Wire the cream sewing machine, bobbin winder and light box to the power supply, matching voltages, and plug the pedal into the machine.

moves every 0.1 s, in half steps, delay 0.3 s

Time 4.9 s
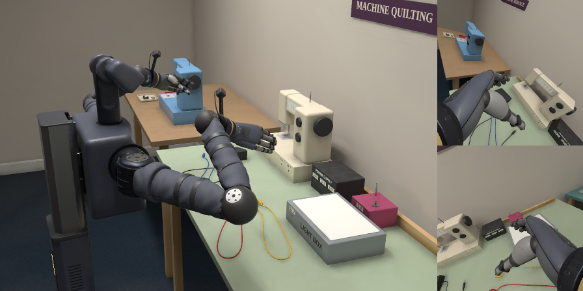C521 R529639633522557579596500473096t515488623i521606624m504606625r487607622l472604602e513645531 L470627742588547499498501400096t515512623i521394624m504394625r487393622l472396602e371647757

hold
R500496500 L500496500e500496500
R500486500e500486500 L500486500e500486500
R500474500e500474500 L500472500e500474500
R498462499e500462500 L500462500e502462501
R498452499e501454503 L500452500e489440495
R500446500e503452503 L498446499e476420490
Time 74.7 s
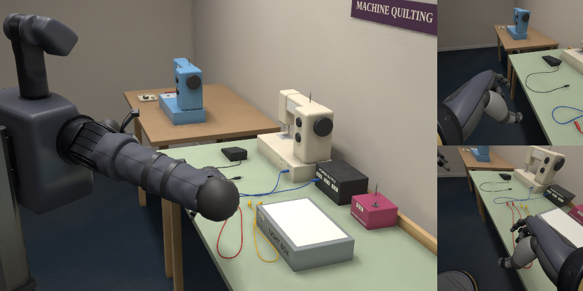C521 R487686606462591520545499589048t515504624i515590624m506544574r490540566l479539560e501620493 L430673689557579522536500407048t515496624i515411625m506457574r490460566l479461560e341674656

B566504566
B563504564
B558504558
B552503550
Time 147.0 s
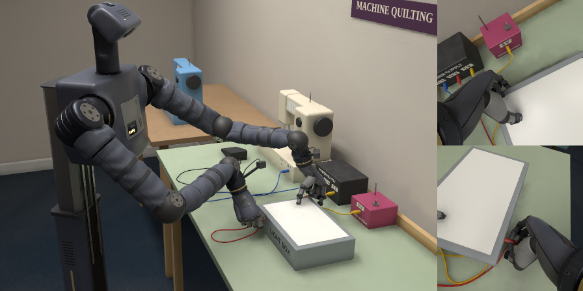C521 R533714630530586541525534409000t516536606i519556608m506545563r490544556l478542551e465665568 L578703644473590466412463471045t515497624i514419625m506457574r490460566l479461560e503655700

R510496507e514484502 Li501506500
Re514484502 Lt500501500i501505500
Rt504518489i504482488 Li501505500
R502498501t501507497i501493497
R497500497t500499500i500501500 Lt500500501i501505501
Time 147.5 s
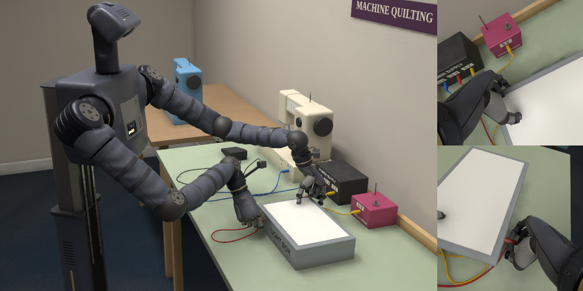C521 R534714630530586541525534409000t515536606i519556608m506545563r490544556l478542551e467664568 L577703644473590466412463470044t515495623i514416624m506457574r490460566l479461560e503655701

Rt500498500i500502500e503498493 Li501505501
Rt500497499i500503499 L497496497i502504500
R498500499t500496501i500504500 L503490499i502503500
R498498499t501492500i499508500m500499505r500498503l501498502 L509480499
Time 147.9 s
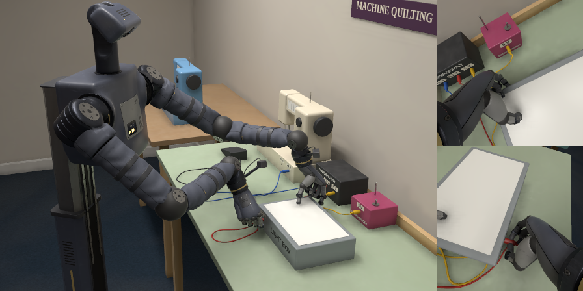C521 R534714630530586541525534409001t515535606i518557608m506545563r490544556l478542551e467663567 L578703644473590466412463470046t515496624i514414625m506457574r490460566l479461560e503654701

R496486498t501495500m500498507r500499503l500499503 L508464501i500501500
R494472498t501498500i499504500m500498507r500498506l500499504 L501452503500498500500t500499498i499500495
R493464497t500498500i499504500m500500506r500499503l501499503 L492448514502488496500t501493492i500507482
R493460495498498499500t500496500i499505500m500500505l502498504 L480452531503478493500t501489483
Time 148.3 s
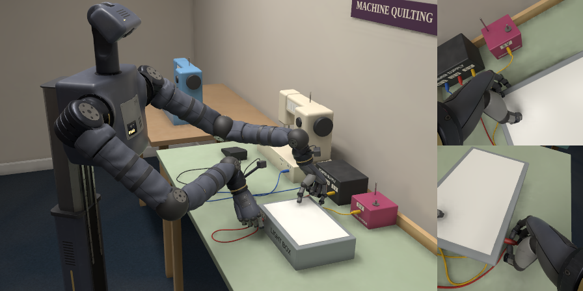C521 R534714630530586541526534409008t516530607i518562608m506545564r490543557l478542552e468663567 L578701644473590466412463471045t515496624i516416625m506457574r490460566l479461560e503654700

R497450481492494492500t499489502i499512500r500500502 L459466561504466491500t501490485i501507489
R500444463486492487500t498485510i498518513l500500503e511476463 L438480584502456490500t501491489i501508497e452518588
R512452436479494482500t499483516i499516517r500500502l500500502e509470449 L425494594502454490500t501490496i501510500
R524468417475498476500t501486514r500500502e503474442 L422502595502456490500t501489499i500505500
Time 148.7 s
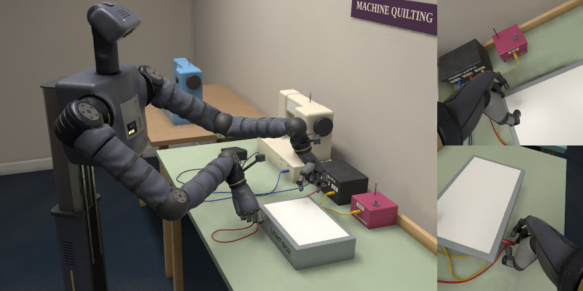C521 R532707629530586541526534409015t516526606i517569608m506543572r490541562l478539556e469661565 L577690647479591465414466463034t516489617i516423610m506457574r490460566l479461560e503652705

R527496420476500475500t500492508i500504505 L421510593502458490500t500493500i500502500
R526518435482504477500 L421516593502460490500t500498499i501505498m500500499r500500499l500500499
R515528459486506481500r500499501 L421520593504460491500t499504500i500502500m500499500r499500500l500499500
R507528479491504485500 L421522593504460491500t500499500l500499500
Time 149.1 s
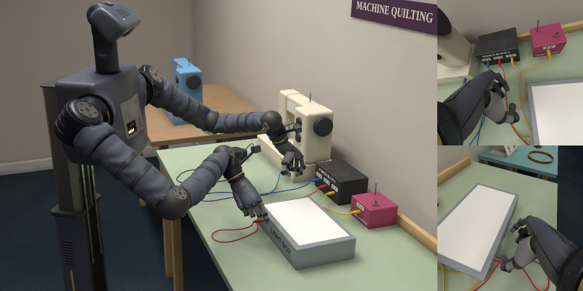C521 R535697616540587529533516407044t515507621i515588624m506543574r490541564l479539559e470656555 L563688667499593463428473436017t517476606i517432608m506457574r490460566l479461560e491656725

R504518491495502491500 L421524593504460491500t500498500i500502500l501500500e423476567
L422526591504458491500t501489496i502511495m500500498r500500498l500500498e427466565
L424530587506458492500t500498499i500502499m499500500r501500500l500501500
L422534586508458492500t500501501i499497501m500500501
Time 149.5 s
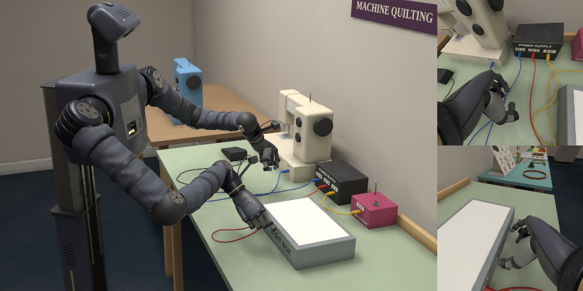C521 R540702605553583519532501405047t515504624i515590625m506543574r490540566l479539559e467657551 L547692687518593467449480416015t517475606i517435608m507456574r490460566l479460559e474656741

L423536584508456491500i499493503
L426538582508454491500r500500501
L432540573510454491500
L438540563512456492500e449526493
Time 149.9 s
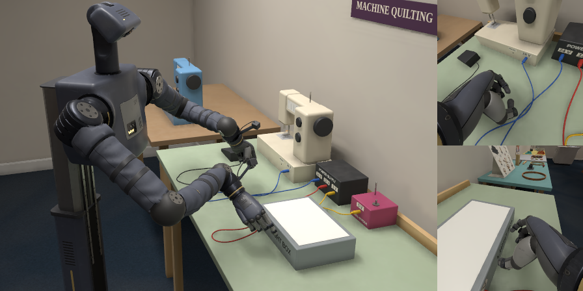C521 R540702605554582518532500405048t515504624i515590625m506543574r490540566l479539559e467658551 L531698707533592479476486404008t517470605i518438606m506456574r490460565l478461559e458649754

R500502500 L452540547513458495500e448556474
L464536533510464496500e456566461
L477528518508472497500e470556463
L486520512507480499500e482540471
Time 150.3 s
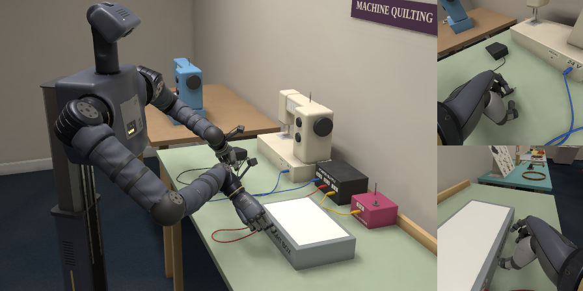C521 R540702605554582518532500405048t515504624i515590625m506543574r490540566l479539559e467658551 L517706724544590498509494401012t517472606i518434608m507456575r490460566l479461559e446648757

L494510504504490500500
hold
hold
hold
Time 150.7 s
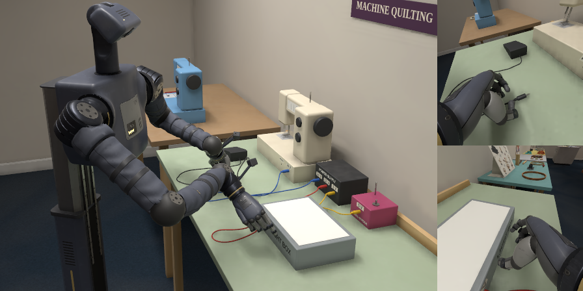C521 R540702605554582518532500405048t515504624i515590625m506543574r490540566l479539559e467658551 L511712730545588514530499405012t517472606i518434608m507456575r490460566l479461559e439659750

R502514501 L500500500
R506526502
R507530503
R511524505500498500500e503500508
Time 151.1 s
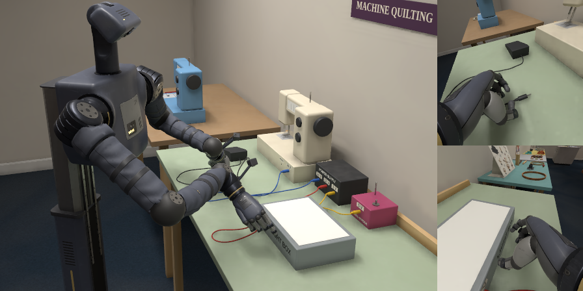C521 R540703605554582518532500405048t515504624i515590625m506543574r490540566l479539559e467658551 L510713730545588515531500405012t517472606i518434608m507456575r490460566l479461559e438660750

R515512506
R520502509
R527500509
R540502513i502500500
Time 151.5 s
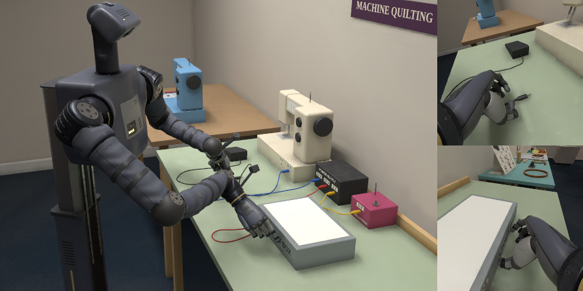C521 R542709606554582518532500405048t515504624i515590625m506543574r490540566l479539559e467659554 L510713730545588515531500405012t517472606i518434608m507456575r490460566l479461559e438660750

R553504518501500498500t506500500
R565504521i504500500 L510506502
R570504525t510500501i505499501
R567502526t513499501i506498501 L509506504
